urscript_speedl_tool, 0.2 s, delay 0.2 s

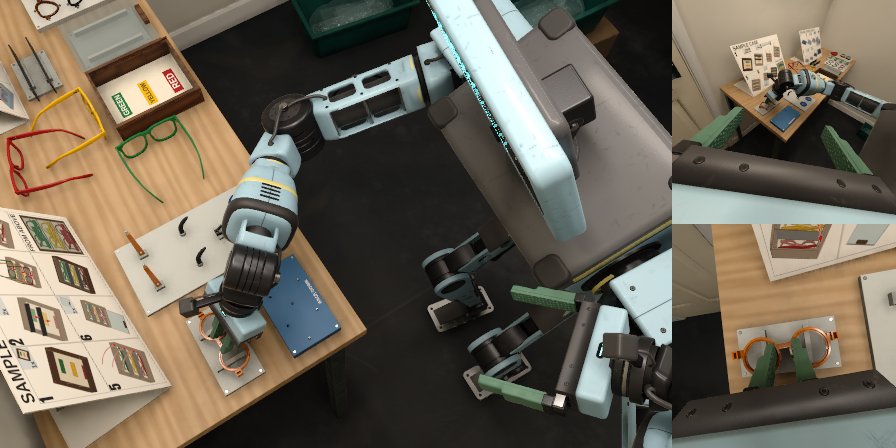R -222 1075 310, -35 90 -26, -59 0 81, 23. L 184 723 209, -83 42 37, 43 6 90, 110. Base. Camera 1122, -2 90 44, 100 2 0

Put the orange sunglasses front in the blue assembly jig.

speedl(in_tool([-0.191, -0.010, -0.101, -0.08, -0.01, 0.11]), a=5) # right
rq_move(220) # right
speedl(in_tool([0.000, 0.000, 0.000, 0.00, 0.00, 0.00]), a=5) # left
rq_move(0) # left
set_base([0.000, 0.000, 0.00])
